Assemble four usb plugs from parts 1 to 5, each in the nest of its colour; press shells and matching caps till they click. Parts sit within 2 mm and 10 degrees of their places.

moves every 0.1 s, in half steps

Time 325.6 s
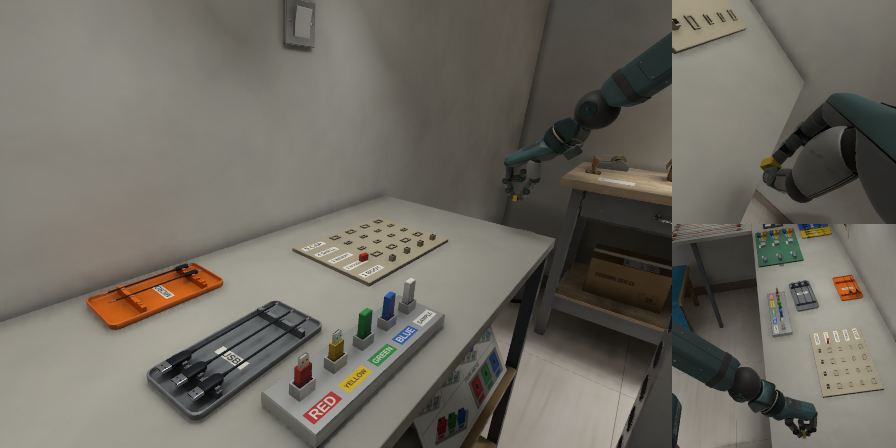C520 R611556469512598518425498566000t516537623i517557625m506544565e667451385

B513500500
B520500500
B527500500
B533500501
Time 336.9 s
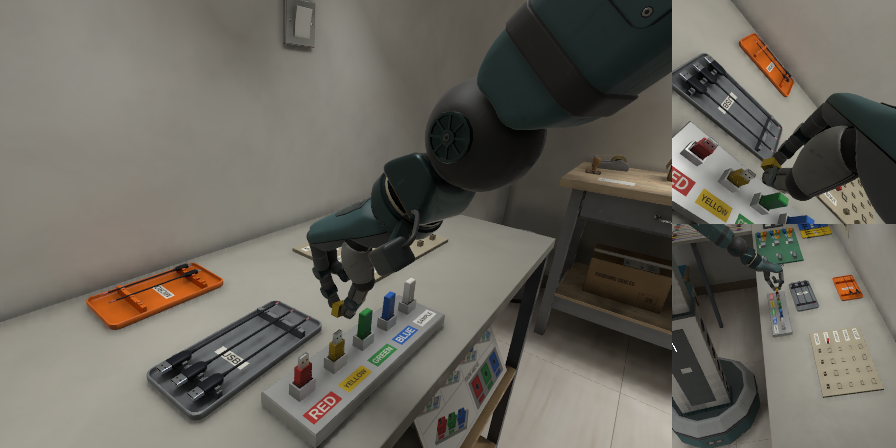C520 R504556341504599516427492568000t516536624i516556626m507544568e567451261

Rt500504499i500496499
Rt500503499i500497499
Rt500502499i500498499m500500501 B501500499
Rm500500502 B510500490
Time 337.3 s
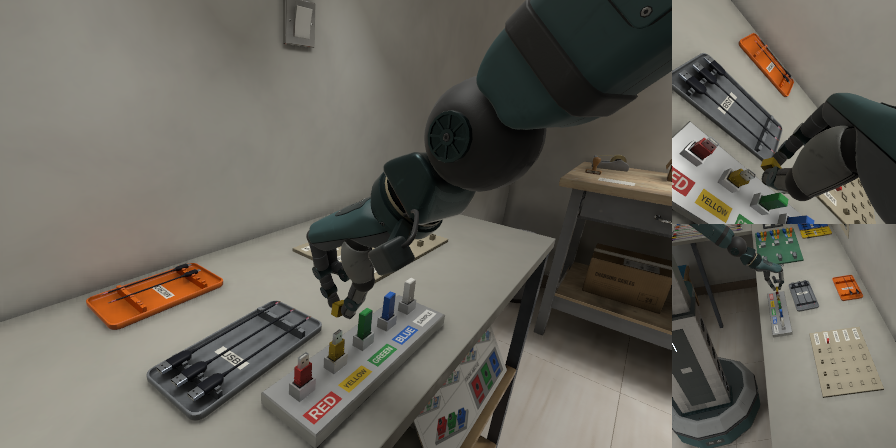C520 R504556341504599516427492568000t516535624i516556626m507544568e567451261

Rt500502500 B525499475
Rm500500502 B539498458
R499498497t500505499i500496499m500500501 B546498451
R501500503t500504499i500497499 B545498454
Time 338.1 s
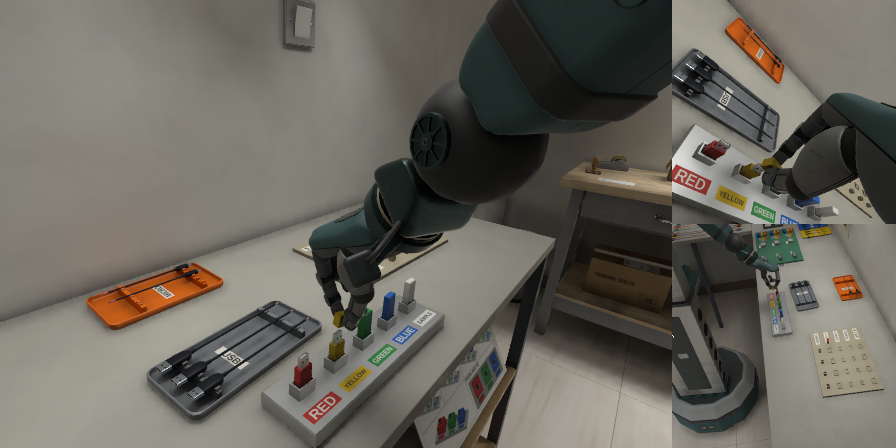C520 R505556336507599515440492580000t516535624i516556625m507544570e553451246

Rt500504499i500497499
Rt501507498i501494498m500500499
Rm500500497
Ri501493498
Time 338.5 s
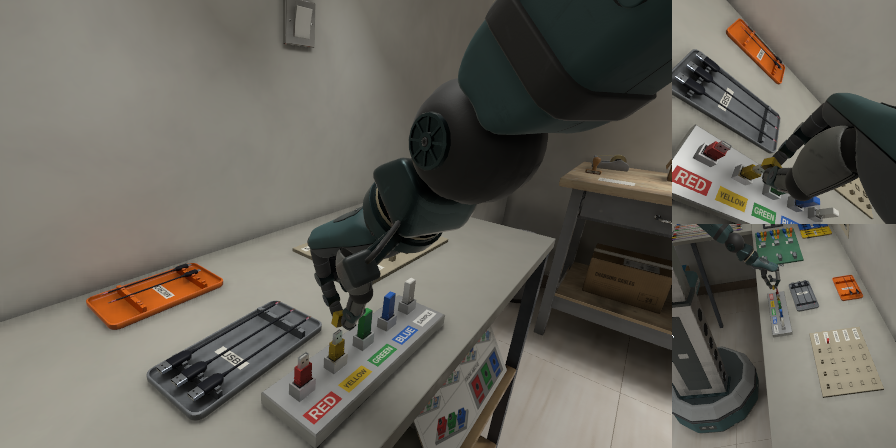C520 R505556336507599515440492579000t516536624i516556625m507544569e553451246

Rm500500497
Rm500500497
Ri501494498
Rt500505499i501495499
R499502504506492495500t500504499i501496499
R498506508514480488500i500497499m500500501
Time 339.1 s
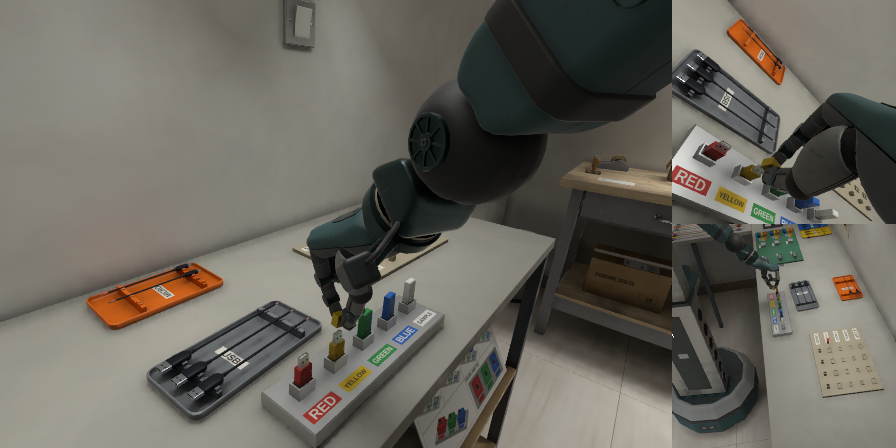C520 R505556336507598516439492579000t516536624i516556626m507544565e553451247

R497510510519474485500t500503499m500500502
R497510510520476483500t500502499i500498499m500500503
R498510508514482488500m500500503
R498510508508492494500m500500503
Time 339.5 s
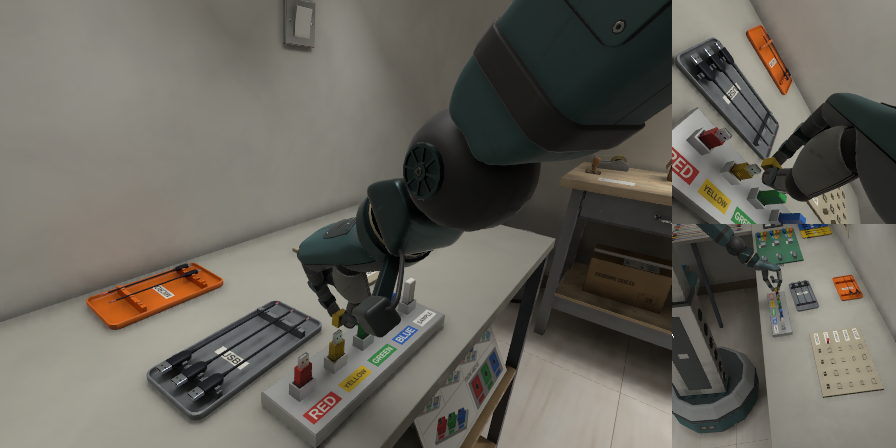C520 R504558339514594531425490566000t516535624i516556625m507544568e552451248

R498508508t500505499i501495499
R498508506t500507498i501494498m500500499
R499508504m500500497
R499508504t501505499
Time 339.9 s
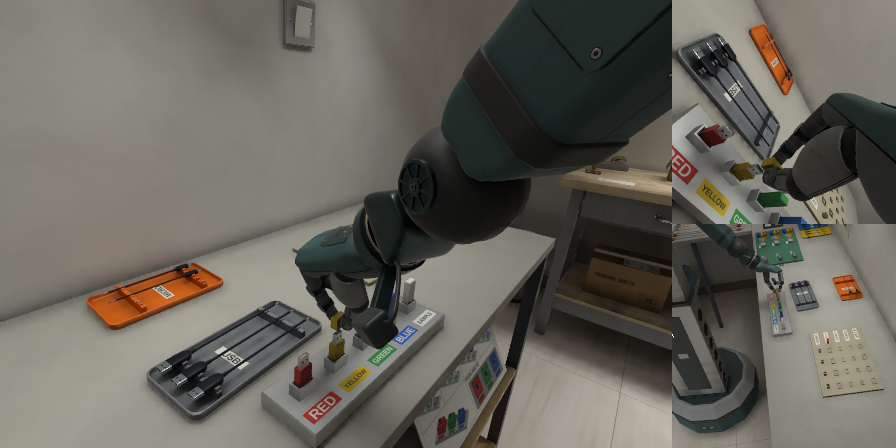C520 R504560340514593533424489564000t516536624i516556625m507544568e551452250

R501506503t501506499m500500498
R502506501m500500498
Ri501495499
Rt500504498i500496499
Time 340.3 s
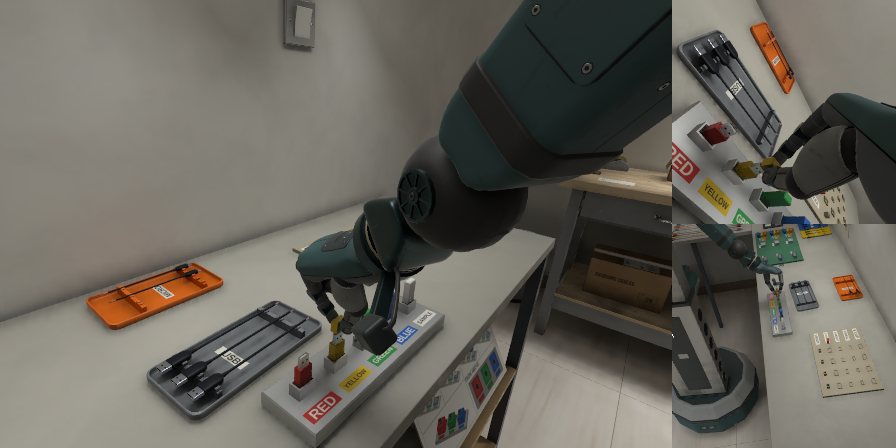C520 R504561341515593533424489564000t516536624i516556625m507544566e550453251

Rt500503499i500497499m500500501
Rt500502499m500500502
Ri500498500m500500503
R498502499m499500503
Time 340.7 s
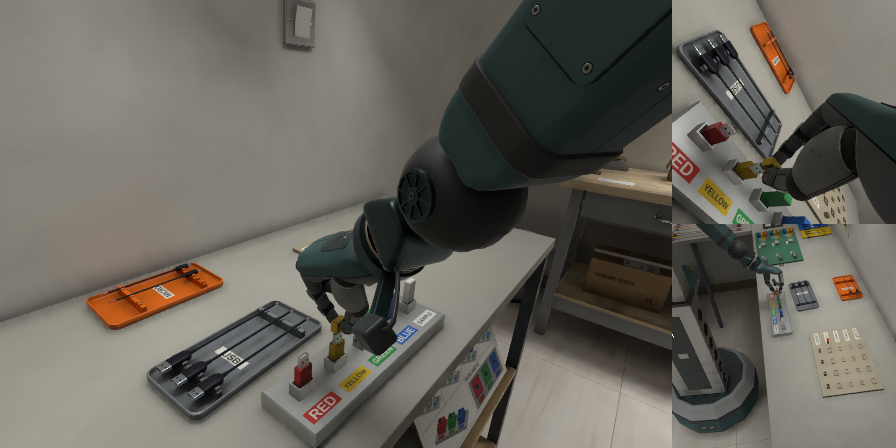C520 R504561341515593533424489564000t516536624i516557626m507544568e550453251

R499504497503498499500
R501506498t500502500m500500502
R499504502t500501500
R499506502
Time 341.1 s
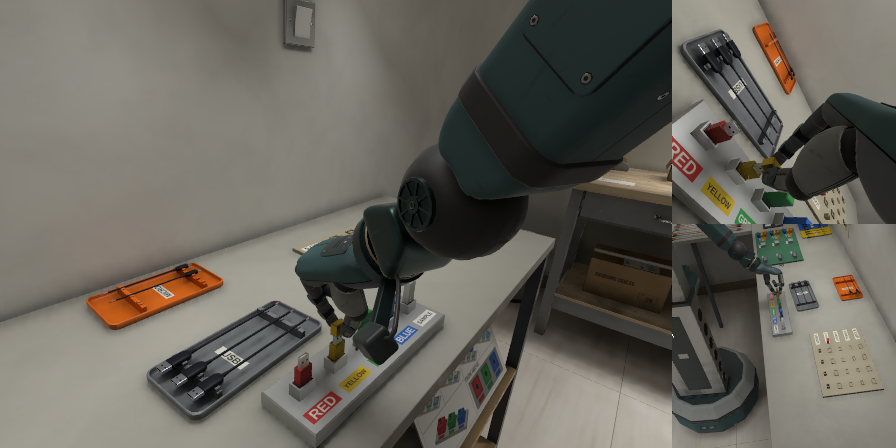C520 R504562341515593534423489563000t516535624i516557626m506544570e550453252

R500510500i500498499m500500501
hold
R500504500m500500501
Rm500500501
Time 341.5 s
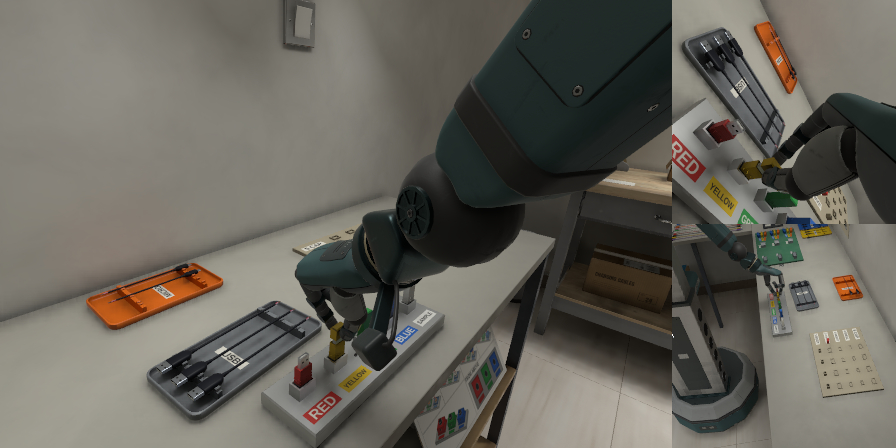C520 R504563341515593534423489563000t516535625i516557626m507544571e549453253

hold
hold
R500502500
R500504500m500500501
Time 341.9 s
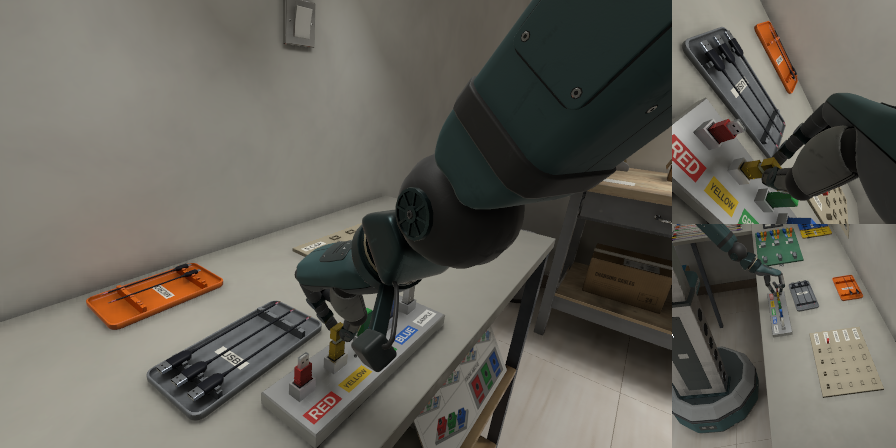C520 R504564341515593534423489563000t516535624i516557626m507544572e549453253

R500506500
R500506500
R500504500502500501500
hold
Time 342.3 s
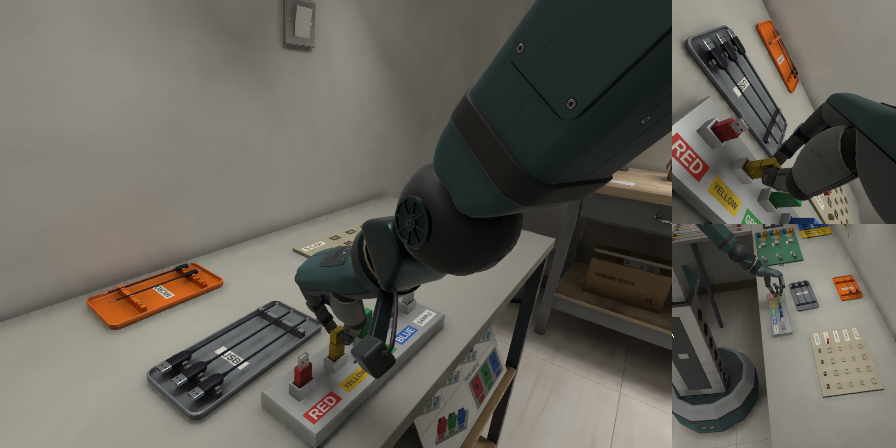C520 R504565341514593535423488563000t516535624i516557626m507544573e549454254

hold
hold
Rt500501500i500499500
Rt500501500i500499500
Rt500498500i500501500
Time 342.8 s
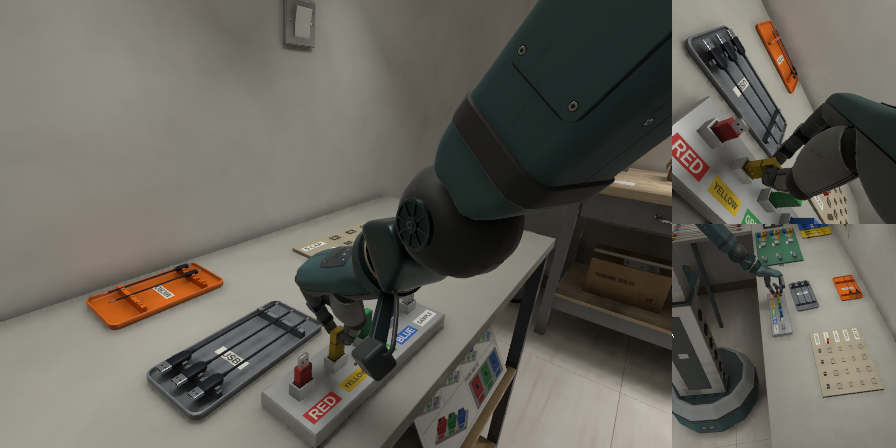C520 R504565341514593535423488563000t516535625i516557626m507544573e549454254

Rt500496500i500504500
Rt500496500
Rt500498500i499504500
Rm500500501
